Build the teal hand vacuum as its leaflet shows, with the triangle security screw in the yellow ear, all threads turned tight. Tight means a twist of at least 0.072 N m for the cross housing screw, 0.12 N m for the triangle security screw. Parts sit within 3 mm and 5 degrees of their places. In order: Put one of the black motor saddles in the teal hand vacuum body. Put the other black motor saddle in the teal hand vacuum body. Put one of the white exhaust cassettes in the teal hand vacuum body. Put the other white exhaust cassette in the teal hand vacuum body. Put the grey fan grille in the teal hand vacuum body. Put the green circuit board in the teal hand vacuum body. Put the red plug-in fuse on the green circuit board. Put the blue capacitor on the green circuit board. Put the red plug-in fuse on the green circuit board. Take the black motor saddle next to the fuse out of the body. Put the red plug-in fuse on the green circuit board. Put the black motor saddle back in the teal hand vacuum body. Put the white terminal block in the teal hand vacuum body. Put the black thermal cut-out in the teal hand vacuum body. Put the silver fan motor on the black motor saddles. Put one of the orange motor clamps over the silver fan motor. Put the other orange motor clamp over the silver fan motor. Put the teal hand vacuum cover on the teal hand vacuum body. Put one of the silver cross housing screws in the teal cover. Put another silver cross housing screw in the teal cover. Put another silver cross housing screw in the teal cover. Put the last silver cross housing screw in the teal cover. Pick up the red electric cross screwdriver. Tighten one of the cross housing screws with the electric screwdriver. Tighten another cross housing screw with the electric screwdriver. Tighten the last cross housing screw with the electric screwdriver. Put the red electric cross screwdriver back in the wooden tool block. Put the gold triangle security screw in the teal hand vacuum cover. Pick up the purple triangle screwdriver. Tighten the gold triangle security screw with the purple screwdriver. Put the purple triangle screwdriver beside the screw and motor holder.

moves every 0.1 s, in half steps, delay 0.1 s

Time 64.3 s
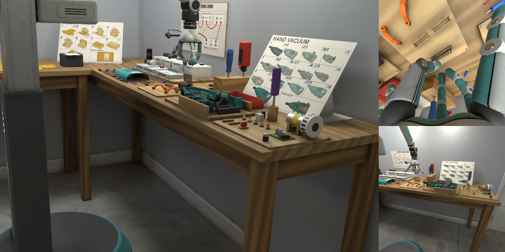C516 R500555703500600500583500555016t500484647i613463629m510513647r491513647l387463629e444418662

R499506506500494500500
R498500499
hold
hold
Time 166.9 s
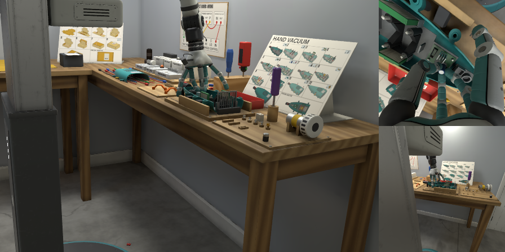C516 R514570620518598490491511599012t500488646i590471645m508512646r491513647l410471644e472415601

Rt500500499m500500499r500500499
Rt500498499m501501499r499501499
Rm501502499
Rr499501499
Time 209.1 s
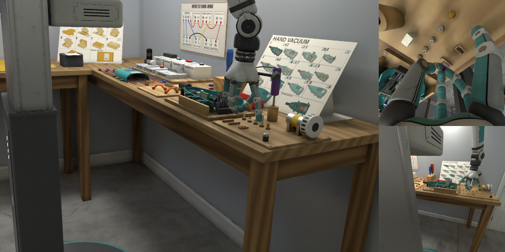C516 R540572548495600508403497474006t500489644i589471645m508512646r495506643l410471645e492421548

hold
hold
hold
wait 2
R497498501
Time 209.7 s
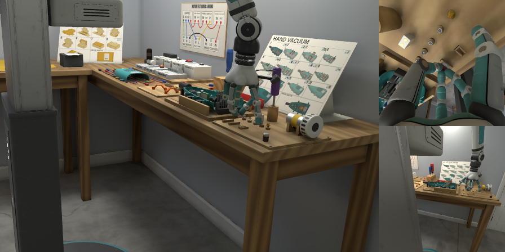C516 R540573548495600508403497474006t500489644i589471645m508512646r495506643l410471645e492422548

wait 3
R495500497
R491504495
R491504495
R491504495500502500500
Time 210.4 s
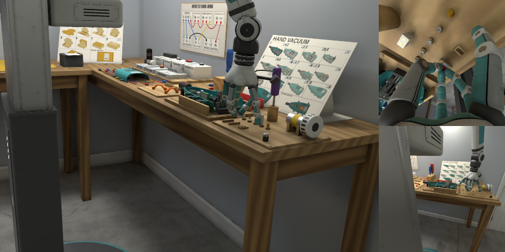C516 R539574547495600508403497474006t500489644i589471645m508512646r495506643l410471645e492422547

R491504495
R490504496
R494504499
R498508499
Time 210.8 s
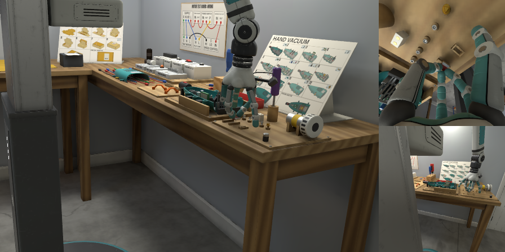C516 R537575546495600508403497475006t500489644i589471645m508512646r495506643l410471645e493422547

R498508499
R498506499
hold
R498500499
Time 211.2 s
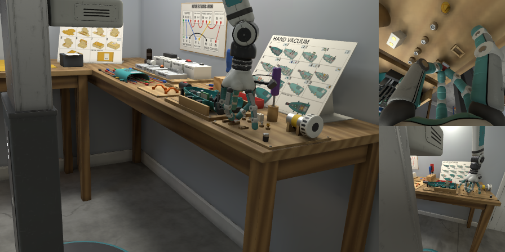C516 R537577546495600508403497475006t500489644i589471645m508512646r495506643l410471645e493424547

hold
hold
hold
Rt500502498i503499499m498496497r500502500l498500499
Rt500494500i510497495m502502499r495508502l489497494
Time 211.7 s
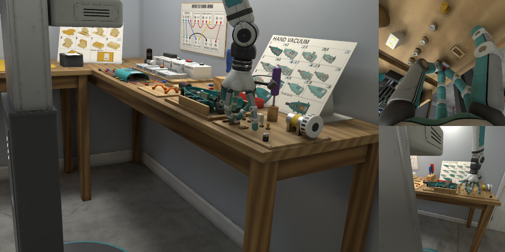C516 R538577546495600508403497475006t500489644i589471645m508512646r495506643l410471645e493424547

Rt500486503i520494488m508509501r490515504l480494487
Rt500483503m509512501r489516504l483495489
Ri512496491m508510502l488496491
Ri507498494l493497494
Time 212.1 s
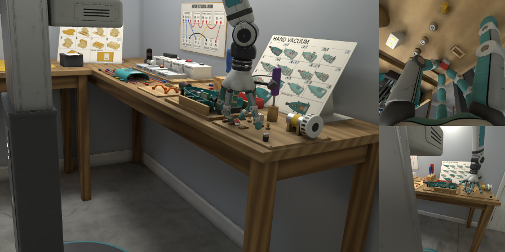C516 R537577546495600508403497475033t500475646i607465635m514520646r486519646l393466634e493424547

Rl495498496
hold
Ri503499497
hold
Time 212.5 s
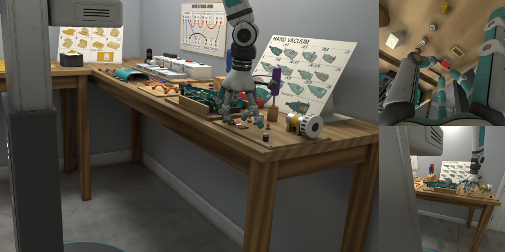C516 R537577546495600508403497475042t500471646i612464630m517523647r483523647l387463629e493424547

hold
Ri502499498
hold
hold
hold
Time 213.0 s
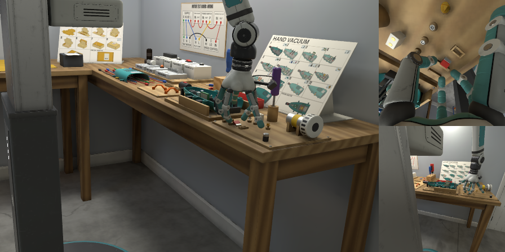C516 R537577546495600508403497475042t500471646i613463629m517523647r483523647l387463629e493424547

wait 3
R497496501
R497492501
R500486500
R500480500
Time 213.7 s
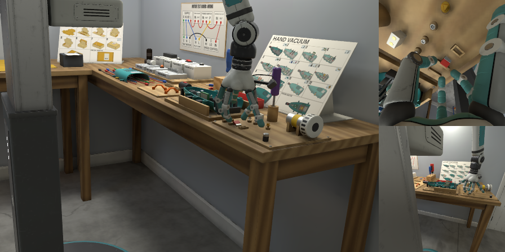C516 R537575546495600508403497475042t500471646i613463629m517523647r483523647l387463629e493423547

R498472499
R497466501
R497468501
R497472501
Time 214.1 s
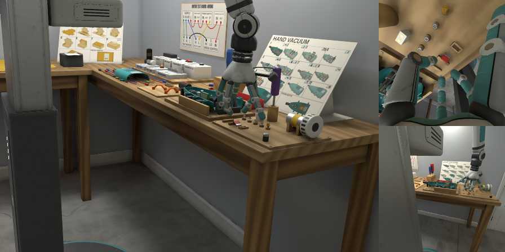C516 R537569546495600508403497475042t500471646i613463629m517523647r483523647l387463629e490418547

R498480499
R498490499
hold
hold
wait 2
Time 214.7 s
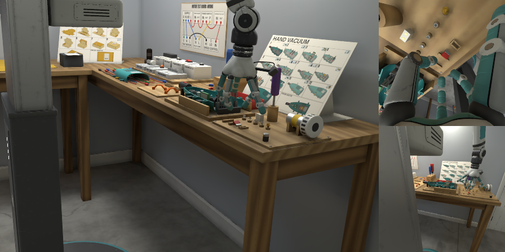C516 R537567546495600508403497475042t500471646i613463629m517523647r483523647l387463629e489416547

hold
Rt500513502i503499497m508511500r492511500l497499496
Rm513518504r487518504
Rt500516500m513519504r487519504
Rt500511498m513519502r487519502l495499495
Rm514519500r486519500
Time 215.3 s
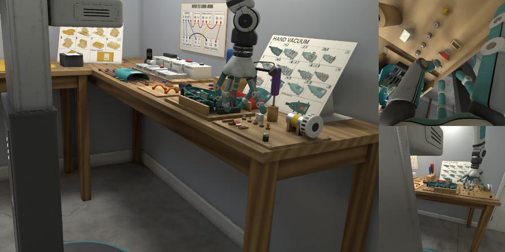C516 R537567546495600508403497475059t500485648i616462626m529540650r471540650l388463630e489416547

Rt500503499m514519498r486519498
Rm514519497r486519497l498499498
Rm514519495r486519495
Rm514519493r486519493
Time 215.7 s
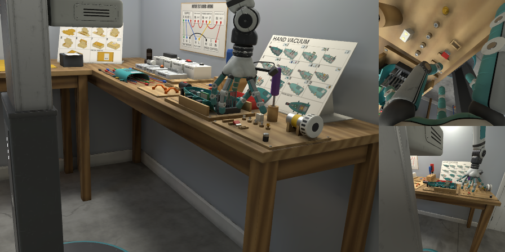C516 R537567546495600508403497475092t500490647i616462626m544561649r456561649l383462625e489416547

Rm513518491r487518491l501500500
Rm513518489r487518489
Rm512516488r488517488l502501501
Rm509512491r491513491l504501503
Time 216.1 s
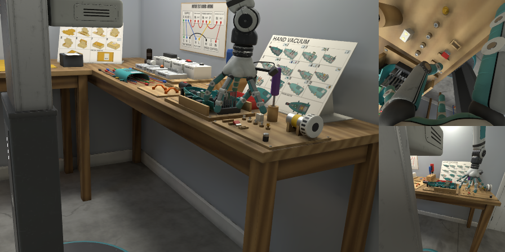C516 R537567546495600508403497475127t500490647i616462626m560583639r440583639l386463627e489416547

Rm506508493r494508493
Rr497503497
Rm502502498
hold
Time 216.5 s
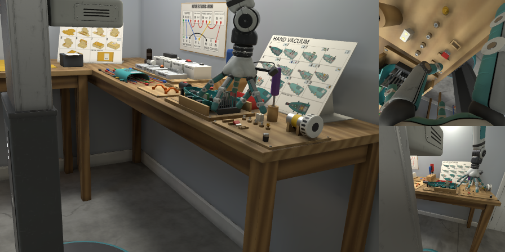C516 R537567546495600508403497475143t500490646i616462626m567592632r432593631l389464630e489416547

R498496499
R498486499499490497500
R498472499499480497500
R498460499502466497500
R497456498502454497500
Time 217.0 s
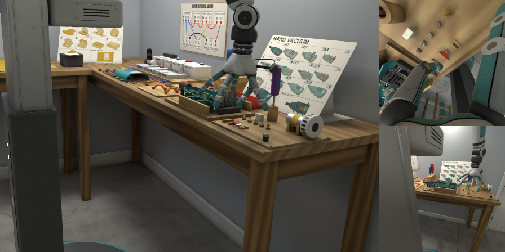C516 R538563546496600507406499465144t500490647i616462626m568592631r432593631l389464630e486413547

R498454496500442496500
R498452496500432496500
R499450497503426495500
R500450496503424495500
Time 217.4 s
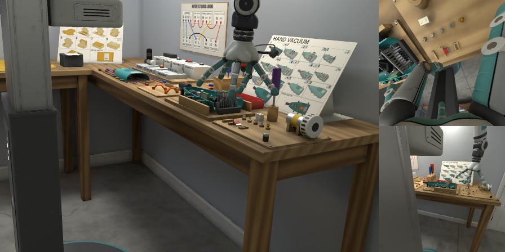C516 R538553545496600506432502426144t500490647i616462626m568592631r432593631l389464630e481406548

R500452493501424494500
R500454493501424494500
R501458494500424496500
R501460494500424496500
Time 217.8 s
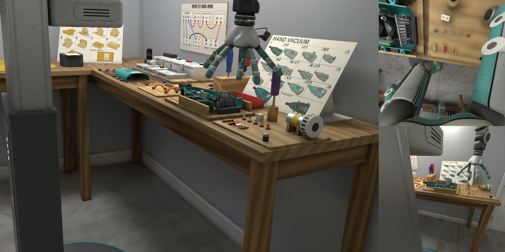C516 R538543544497600506484505401144t500490647i616462626m568592631r432593631l389464630e475401548

R501458494500422496500
R501460491502422497500
R503462488502424497500
R507466485500424496500
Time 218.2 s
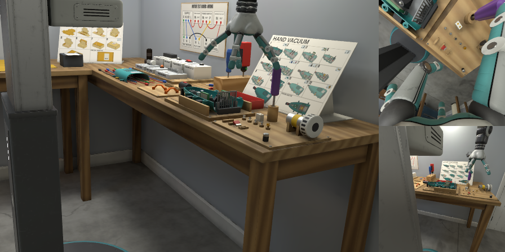C516 R539534543497600505542506409144t500490647i616462626m568592631r432593631l389464630e471397548

R510482483500422496500
R510502483500422496500
R509520485500424496500
R505530491499424497500
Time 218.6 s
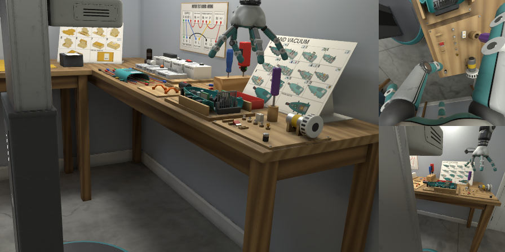C516 R541532539498600504585504448144t500490647i616462626m568592631r432593631l389464630e472398547

R503536495499424497500
R501536498500422496500
R499536497500422496500
R498536499499424497500
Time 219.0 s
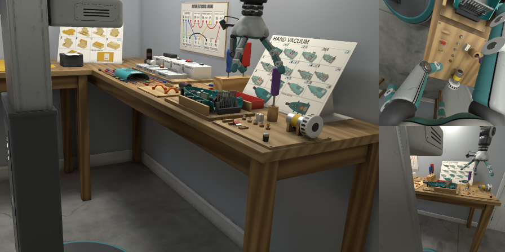C516 R542540538498600503600502503144t500490647i616462626m568592631r432593631l389464630e476402546

R497538501499424497500
R499538502499422497500
R498540503501422498500
R498540503499424497500
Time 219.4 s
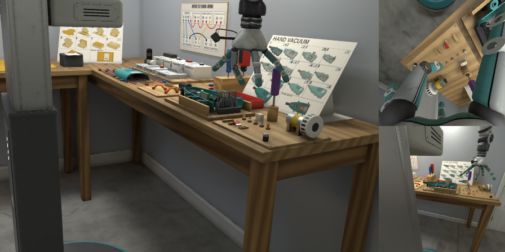C516 R543549538498600502581500558144t500490647i616462626m568592631r432593631l389464630e481407546

R496542502499424497500
R495542504499424497500
R497542505499426497500
R496542507499428497500
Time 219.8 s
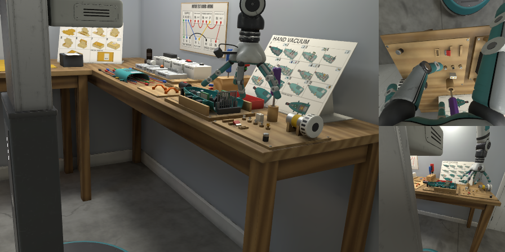C516 R542559539499600501536499593144t500490647i616462626m568592631r432593631l389464630e486413546

R494542506498436499500
R494538506498444499500
R495534504500452500500
R495530504501460498500
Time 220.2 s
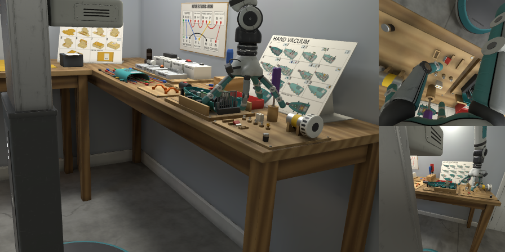C516 R542568540499600500490500600144t500490647i616462626m568592631r432593631l389464630e490419546

R495524504499470497500
R495518504498478499500
R499508502500488500500
hold
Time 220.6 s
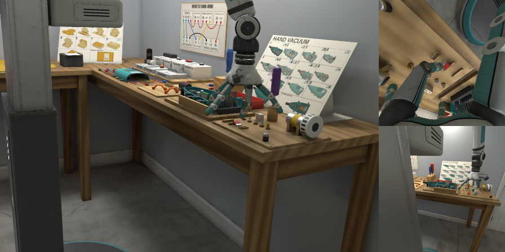C516 R541573541500600500469500595144t500490647i616462626m568592631r432593631l389464630e492421547

hold
hold
R496510500t500501499i501500499m499500500
R496522500
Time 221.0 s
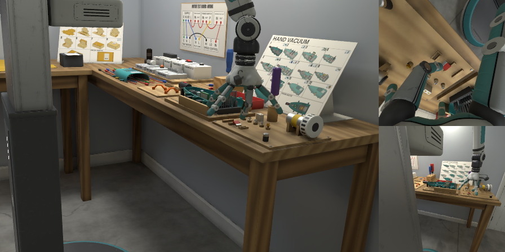C516 R541574541500600500469500595144t500490647i616462626m568592631r432593631l389464630e492422547

R496522500
R498516499t500501499m500500501
R498512499
R497508501t500501499m501500500
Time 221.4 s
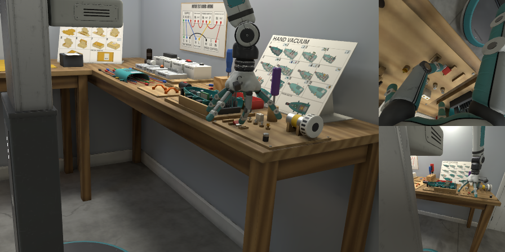C516 R541578541499600500469500595142t500492645i616462626m567592632r432593631l389464630e494425546

Rt500501499m501501499
R500502500t500501499
R497500501t500501499
R496498502t500501499
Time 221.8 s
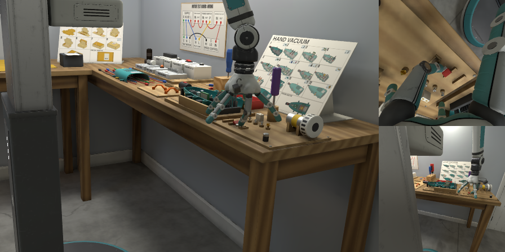C516 R541580541500600500469500595142t500493644i616462626m568593631r432593631l389464630e495426546

R496498502
R496498502
R495498504
R497498505
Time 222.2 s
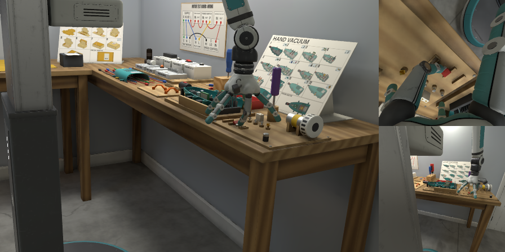C516 R541580542500600500469500595142t500494643i616462626m568593631r432593631l389464630e494426547

hold
R496498502
R495498504
hold
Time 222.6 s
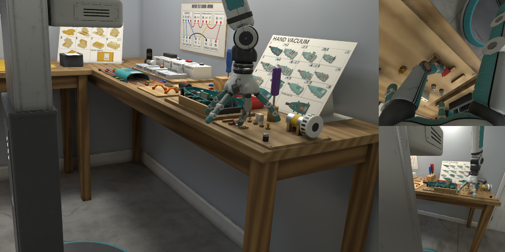C516 R540580543500600500469500595142t500494643i616462626m568593631r432593631l389464630e494426547

hold
hold
R497500501
hold
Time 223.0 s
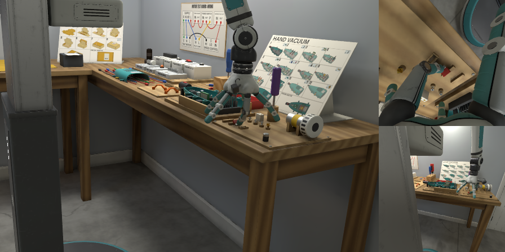C516 R540580543500600500469500595142t500494643i616462626m568593631r432593631l389464630e494426547

R498502499
R498502499
R498502499
Rt500501500
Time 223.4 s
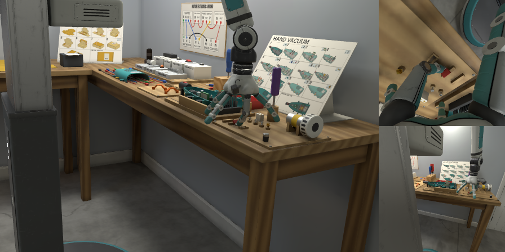C516 R540580543500600500469500595141t500494643i616462626m568593631r432593631l389464630e495426547

hold
R497500501
hold
Rt500499501
hold
Rt500498501
R496500502
hold
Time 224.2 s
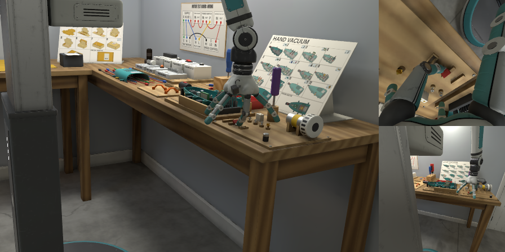C516 R540580543500600500469500595141t500494643i616462626m568593631r432593631l389464630e495426547

hold
hold
R496502502t500501500
hold
R496502502t500502500
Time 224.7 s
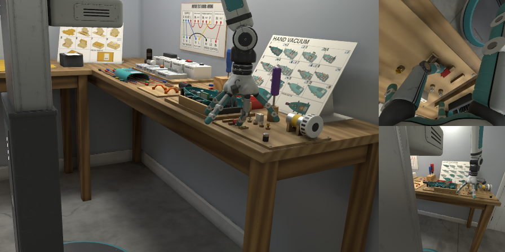C516 R540580543500600500469500595141t500494643i616462626m568593631r432593631l389464630e495426548

R496502502
hold
Rt500498501
R497500501
hold
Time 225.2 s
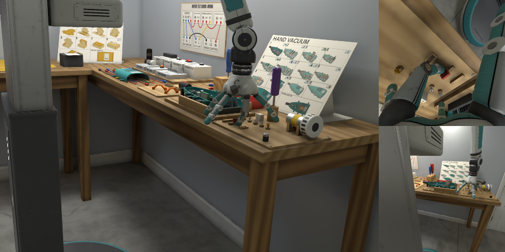C516 R540581544500600500469500595141t500495643i616462626m568593631r432593631l389464630e495426548

hold
R498500499
R498502496
hold
Rt500498501
R498500499t500498501
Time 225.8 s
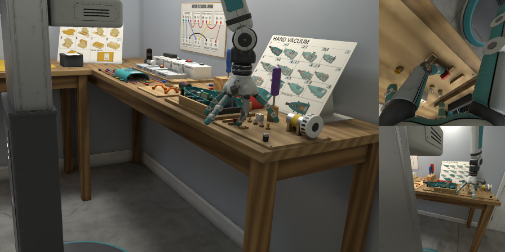C516 R540581543500600500469500595140t500496642i616462626m568593631r432593631l389464630e495426548

hold
Rt500497502
hold
R497500498
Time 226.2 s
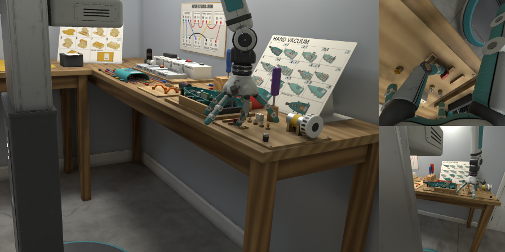C516 R540581543500600500469500595140t500496642i616462626m568593631r432593631l389464630e495427548

hold
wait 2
R499500497
hold
hold
